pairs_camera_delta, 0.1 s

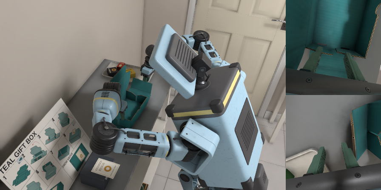R 12 -65 1750, -22 82 52, -39 41 -82, 37. L -128 105 1505, 6 62 78, 90 30 -31, 50. Base. Camera 1975, 5 -77 -63

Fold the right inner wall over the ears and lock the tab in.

R: position x=-14 y=+3 z=-35 rotation rx=-6.2 ry=-2.0 rz=+1.9 grip=+8 | L: position x=+1 y=+12 z=+8 rotation rx=-1.6 ry=+1.2 rz=-1.4 grip=-1 | base forward=+0 left=+0 turn_left=+0.0
